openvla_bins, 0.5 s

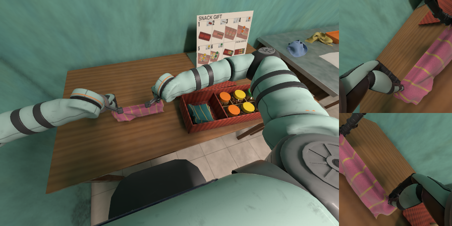R -61 -63 555, -4 51 86, -40 -79 45, 0, tips 11 31 104, 16 41 105, 3 41 104. L -245 -19 519, -4 51 86, 17 85 -50, 0, tips 13 -32 106, 14 -43 106, 3 -41 106. Base. Head -17 52. Camera 542, 4 -51 -86

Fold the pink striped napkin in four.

132 147 133 128 128 128 0 128 128 128 128 128 128 128 128 128 132 147 133 128 128 128 0 128 128 128 128 128 128 128 128 128 128 128 128 128 128
